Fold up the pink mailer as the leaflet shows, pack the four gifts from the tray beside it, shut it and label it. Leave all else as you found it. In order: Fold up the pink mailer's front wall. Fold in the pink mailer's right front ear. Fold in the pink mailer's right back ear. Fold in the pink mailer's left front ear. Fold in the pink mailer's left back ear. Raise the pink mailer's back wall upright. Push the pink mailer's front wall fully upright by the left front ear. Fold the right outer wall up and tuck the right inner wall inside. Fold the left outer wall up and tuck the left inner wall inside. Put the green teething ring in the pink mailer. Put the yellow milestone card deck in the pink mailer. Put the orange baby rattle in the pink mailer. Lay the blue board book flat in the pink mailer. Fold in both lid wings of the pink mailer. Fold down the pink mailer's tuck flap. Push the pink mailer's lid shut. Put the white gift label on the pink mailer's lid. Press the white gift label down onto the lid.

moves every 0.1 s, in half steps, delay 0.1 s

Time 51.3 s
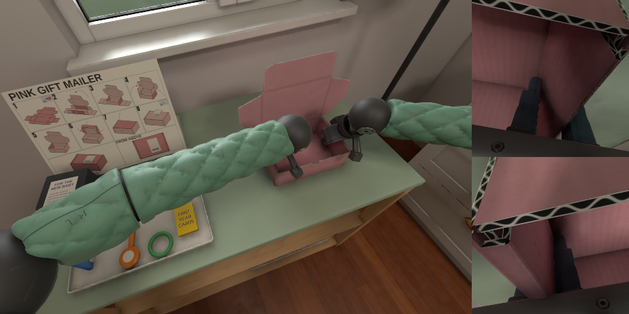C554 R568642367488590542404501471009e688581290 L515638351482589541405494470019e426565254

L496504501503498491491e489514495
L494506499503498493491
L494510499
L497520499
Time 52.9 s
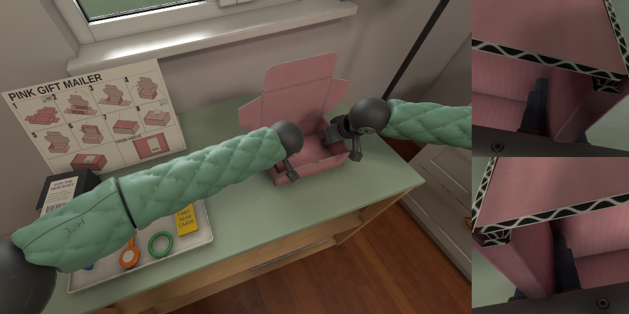C554 R568642367488590541404501470009e688582291 L514643351487590541405500470010e424568253

R497512502 L498510504
R497492502 L498490504
R498476501 L498476501508498502500
R500462493 L499462496
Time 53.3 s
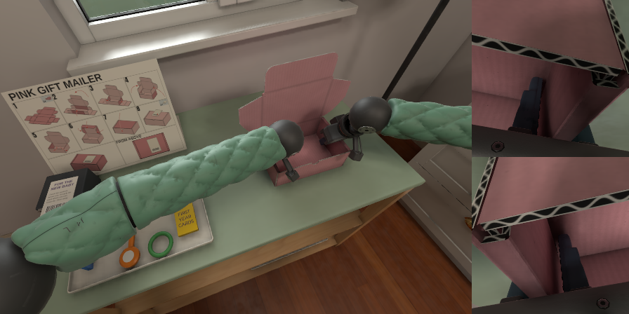C554 R568642368487590541405500470018e688582290 L515642351487590541405500470019e424568252

R502426482e505470497 L501426483e498468494
R505398475e506458494 L501400473e499452491
R508392480502496499500e506462494 L487394470500504500500e488456482
R513400494500488500505e506472494 L465410473497508499500e470472469
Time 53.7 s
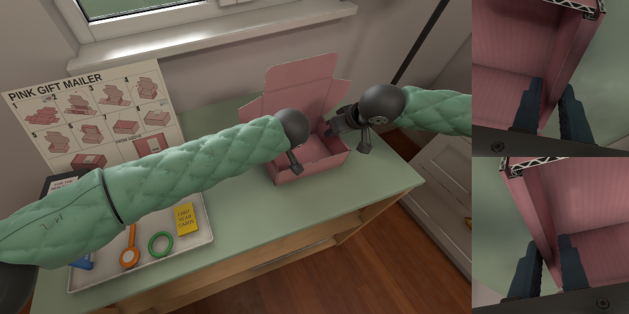C554 R569628366486589543405500470018e691575288 L515628349486589543405500469019e422560250

R518420509498468501500e518486488 L428448471496516501500e442492449
R527438518499448503510e527500482 L398484462494524502500e422512434
R535450520499440503500 L385504454491526501500e412526422
R535450520499440503505 L390506446493526500503e417530418
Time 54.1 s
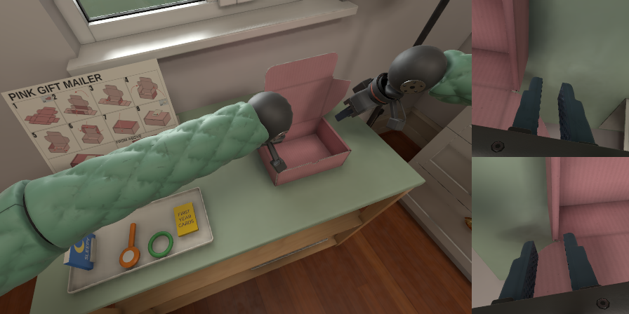C554 R573611367476589539414499449028e697571284 L501616342491590542402499481019e410555237

R539450522499438503500 L393512437491528501500e422530415
R536450522501438504504 L403516430491532501506e428532413
R537452523501440504500 L407520425491532501500e433534410
R533454524499440503503 L408522420491532501504e438534407
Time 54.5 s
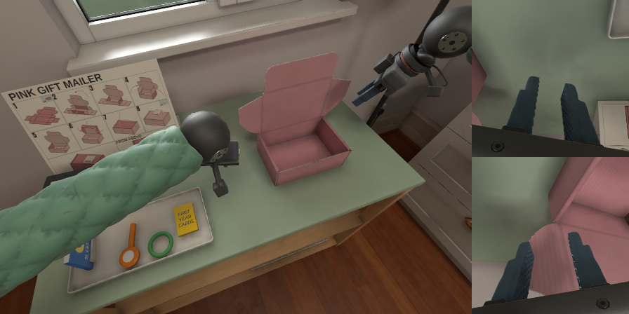C554 R581600372459588523446497416037e701572281 L479619329499593538400498503025e392560216

R522462529501438502500 L411522417491532501500e444532405
R509472535501438502500 L413522416491532501504e453528408
R496486541499438503500 L411524417488532501500e458530408
R488492544499440503500 L411524417488530501500e463530409
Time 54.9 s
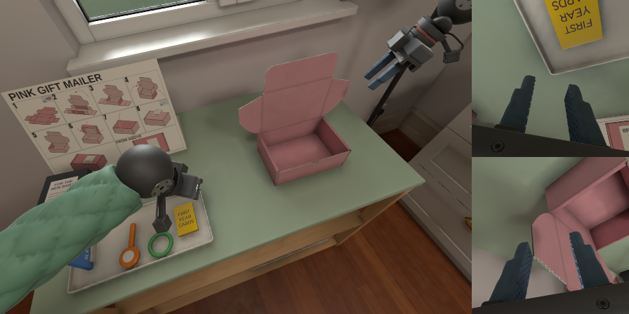C554 R586592379451587502489496401040e695572285 L459624311507595531404498527033e379566193

R486498536501450502500 L414528418491526501500e467530407
R488498525501464502500 L418532420494520502500e474532414
R494498513500482500500 L435532435e483528435
R499498503 L458526456500504500500e492518460
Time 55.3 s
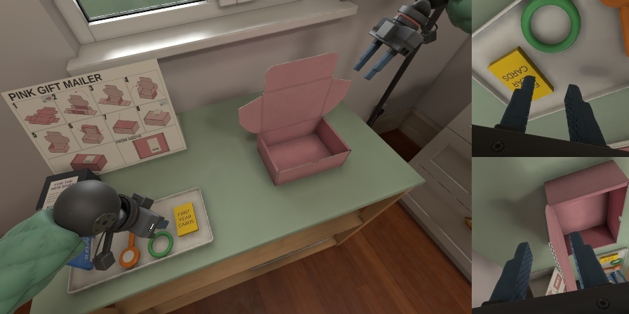C554 R584591387452586483526496404040e680573294 L441630294512596524411500545033e371573171

L480516477
hold
hold
hold
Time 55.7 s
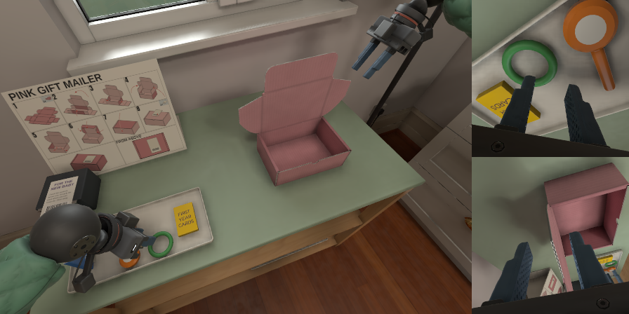C554 R583591387453586482528496404040e679573295 L435634288512596523412500547033e370575162

hold
hold
R505498497
R508498497 L503496498
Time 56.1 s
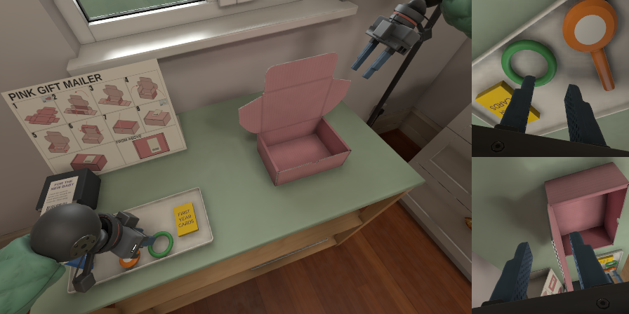C554 R583591387453587482528496404040e678573295 L435635288512596523412500547033e370575162

hold
R504498499 L503496498
hold
hold
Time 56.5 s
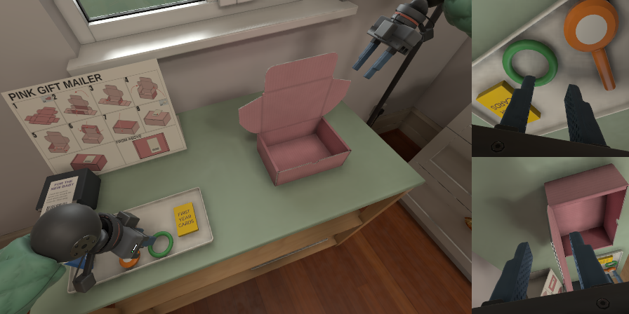C554 R584591387453587482528496404040e679573294 L435634288512596523412500547033e370575162

L503510501
L504524502498500501500
L502532503
L502530503
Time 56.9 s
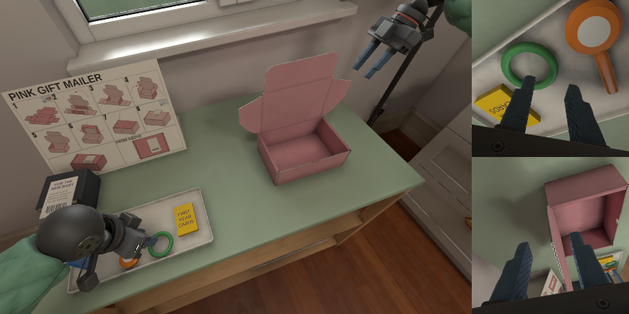C554 R584591387453587482528496404040e679573294 L435637288512597523412500547033e370576164

L502522503
L503514501500500500468
hold
L502498499
